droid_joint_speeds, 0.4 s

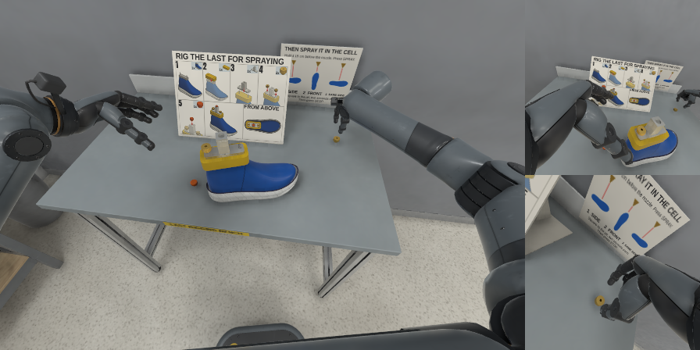R joints 51 51 -51 72 48 -56 42, 743 -328 94, -1 -1 -100, 99 -14 -1, 24, tips 17 18 124, 26 74 125, 6 44 75, -13 40 67. L joints 6 55 7 135 68 -68 64, 527 208 289, 10 -70 -71, -99 -13 0, 96, tips 17 13 122, 29 -106 123, 6 -107 125, -18 -107 121. Torso joints 725. Base. Head -4 51. Camera 126 -5 594, 63 -4 -78, -7 -100 0

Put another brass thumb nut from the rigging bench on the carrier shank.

[-0.01, -0.17, -0.04, -0.39, -0.02, 0.23, -0.10, 0.75, 0.000, 0.000, 0.000, 0.000, 0.000, 0.000, 0.000, 0.000, 0.000, 0.000, 0.000, 0.000, 0.00, 0.00, 0.01, 0.00, 0.00, 0.00, 0.00, 0.00, 0.000, 0.000, 0.000, 0.000, 0.000, 0.000, 0.000, 0.000, 0.000, 0.000, 0.000, 0.000, 0.000, 0.000, 0.000, 0.000, 0.00, 0.00]
